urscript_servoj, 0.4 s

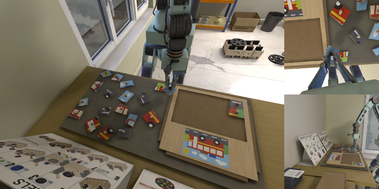R joints -11 23 7 128 -5 29 12, 390 109 93, 1 0 -100, 18 -98 0, 11. Torso joints 368. Base. Camera 825 151 576, -57 -25 -78, -32 94 -7
servoj([-0.1895, 0.4014, 0.1164, 2.2274, -0.0932, 0.5094, 0.2009])
rq_move(235)
set_torso([0.368])
set_base([0.000, 0.000, 0.0000])

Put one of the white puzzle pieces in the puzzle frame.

servoj([-0.1993, 0.4734, 0.2233, 2.1101, -0.1840, 0.5702, 0.0642])
rq_move(255)
